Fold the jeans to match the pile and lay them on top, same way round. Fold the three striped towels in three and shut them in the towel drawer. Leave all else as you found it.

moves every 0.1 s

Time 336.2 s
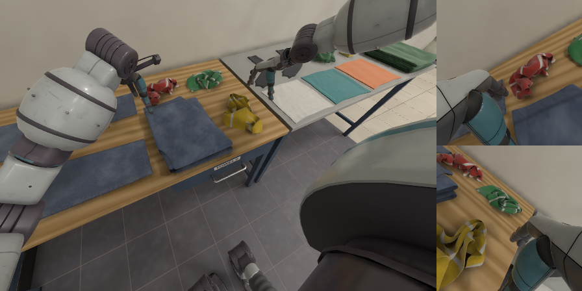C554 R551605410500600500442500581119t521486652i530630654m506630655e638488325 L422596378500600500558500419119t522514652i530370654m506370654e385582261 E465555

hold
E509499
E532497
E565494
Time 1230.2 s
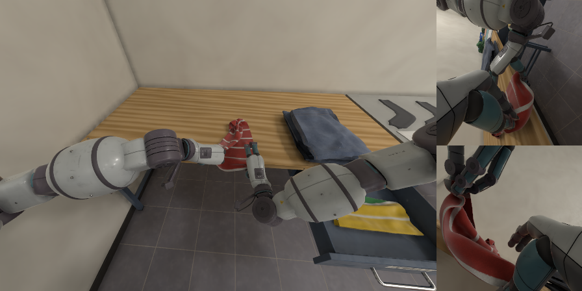C543 R534627361497553585498415553089t521503653i530613655m506613655e625550304 L493609350499574567400500499000t519448654i529435655m505436655e360583287 E505545

R502499499500501500500
R502499499
R501499499500501500500
R501498499
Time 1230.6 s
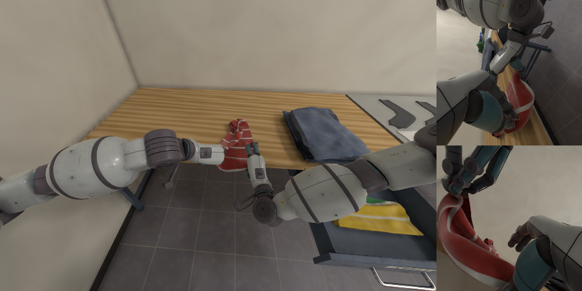C543 R535626361498553585499415553090t521503653i530613655m506613655e626550303 L493609350499574567400500499000t519448654i529435655m505436655e360583287 E505545

R501499499500501500500
R502499499
R502499499
R502498499500501500500
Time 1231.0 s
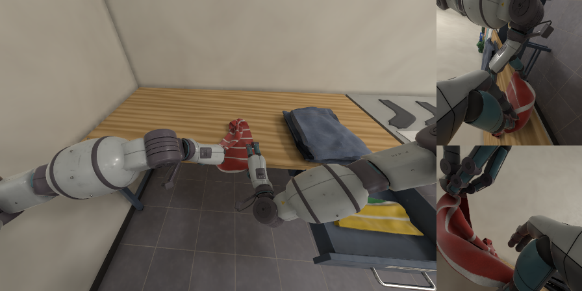C543 R536626361499553585499415553090t522503653i530613655m506613655e626550303 L493609350499574567400500499000t519448654i529435655m505436655e360583287 E505545

R502499498
R502499498
hold
R501499499500501500500
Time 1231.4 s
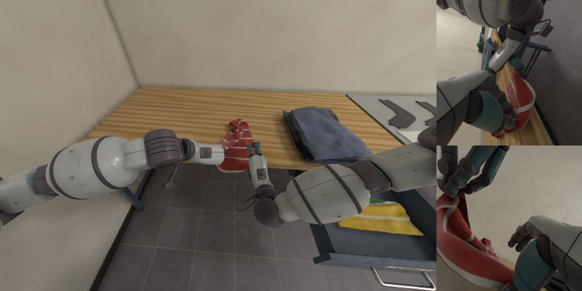C543 R536626360500553585500415553090t522502653i530613655m506613655e627550303 L493609350499574567400500499000t519448654i529435655m505436655e359583287 E505545

hold
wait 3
R501500499t500503500i500498500m500498500
R501500497t500506500i500495500m500495500
R500500496t500509500i500492500m500492500
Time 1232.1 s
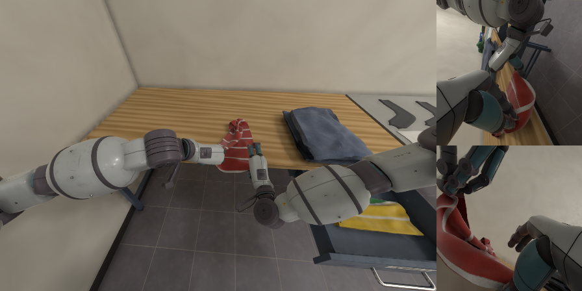C543 R537625359500553585500415553086t522505653i530611655m506612655e627550302 L493609350499574567400500499000t519448654i529435655m505436655e360583287 E505545

R500499495t500511500i500490500m500490500
R501499495501501500500t500511500i500489500m500489500
R501499495t500511500i500489500m500489500
R500500495t500502500i500498500m500499500
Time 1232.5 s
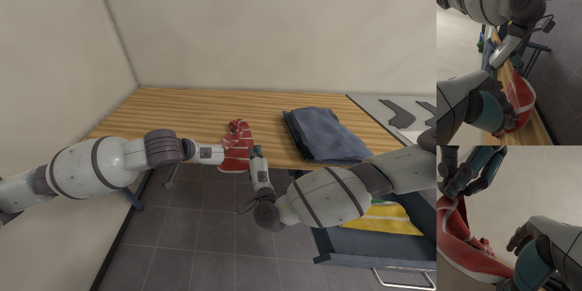C543 R537625357501553585501415553060t522518653i530598655m506599655e627551302 L493609350499574567400500499000t519448654i529435655m505436655e360583287 E505545

R500500495t500511499i500493499m500496499
R501500495t499499500i500498500m500497500
R501499495500501500500t499502500i500497500m500495500
R501499495t500505500i500496500m500498500
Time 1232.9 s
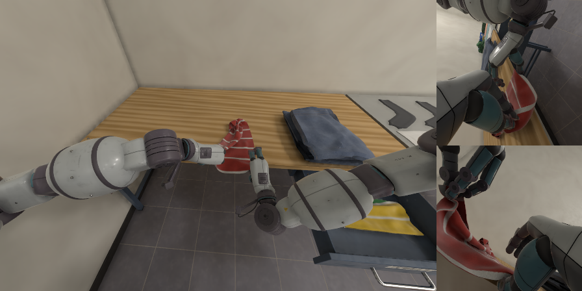C543 R537625355502553585501415553052t521521653i530594654m506594655e628551302 L493609350499574567400500499000t519448654i529435655m505436655e360583287 E505545

R500500495t501516498i500490499m500496499
R500500496t500499500i501500500m500499500
R500500497t500495500i500504500
Ri500506501
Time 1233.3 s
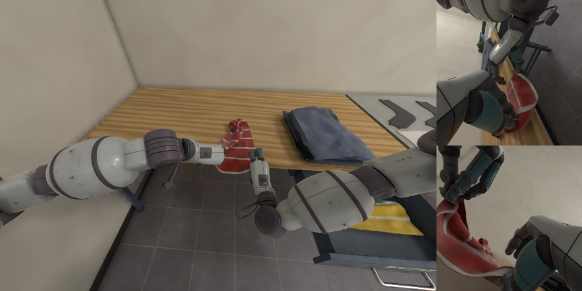C543 R537625353502552585501415552042t522529653i530589654m506592654e628552301 L493609350499574567400500499000t519448654i529435655m505436655e360583287 E505545

R500500499m500501500
hold
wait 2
Rt500503501i500496500m500497500
Rt500505501i500494500m500495500
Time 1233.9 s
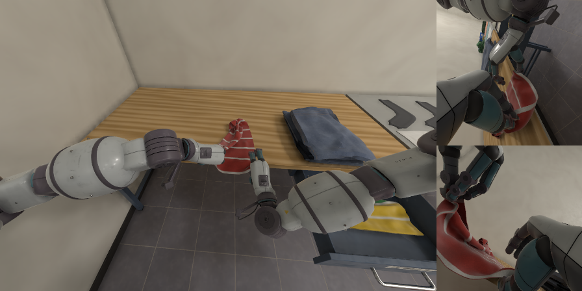C543 R537625353502553585501415552047t522524653i530591655m506592654e628552301 L493609350499574567400500499000t519448654i529435655m505436655e360583287 E505545

Ri500494500m500495500
Rt500505500i500494500m500495500
Rt500505500i500494500m500495500
Rt500505500i500494500m500495500
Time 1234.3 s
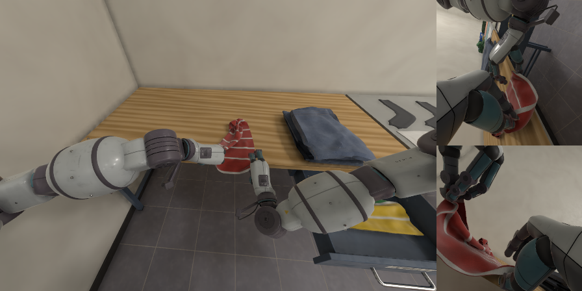C543 R537625353502553585501415552033t522531654i530583655m506585654e628552301 L493609350499574567400500499000t519448654i529435655m505436655e360583287 E505545

Rt500505500i500494500m500495500
Rt500505500i500494500m500495500
Rt500505500i500494500m500495500
Rt499505500i500494500m500495500
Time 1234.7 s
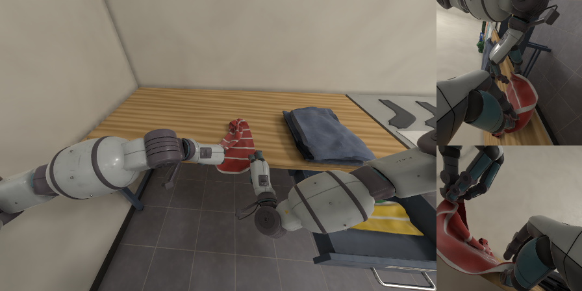C543 R537625353502553585501415552022t522536654i530577655m506580655e628552301 L493609350499574567400500499000t519448654i529435655m505436655e360583287 E505545

Rt499506500i500494500m500495500
Rt500506500i500493500m500495500
Rt500506500i500493500m500495500
Rt500506500i500493500m500495500
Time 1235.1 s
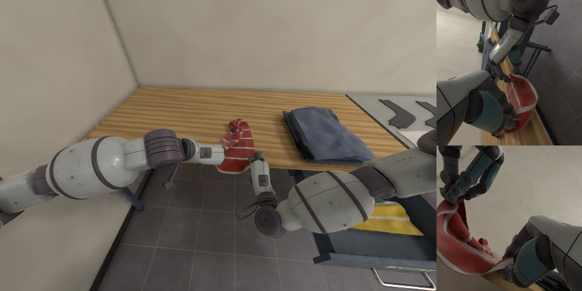C543 R537625353502553585501415552007t522543654i530568655m506573655e628552301 L493609350499574567400500499000t519448654i529435655m505436655e360583287 E505545

Rt500506499i500493499m500495500
Rt500506500i500493499m500495500
Rt500506500m500495500
Rm500494500
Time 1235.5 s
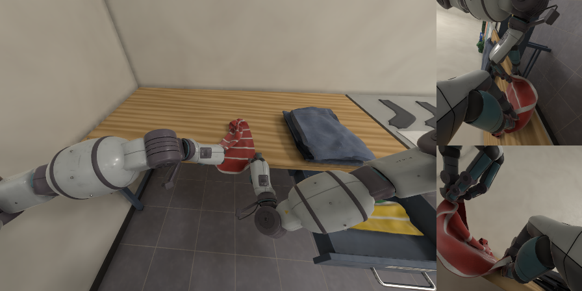C543 R537625353502553585501415552000t521546655i530565656m506568655e628552301 L493609350499574567400500499000t519448654i529435655m505436655e360583287 E505545

Rt500502499i500496499m500494500
Rm500494500
Rt501515495i499489496m500497498
Rt503527491i499483493m500496496
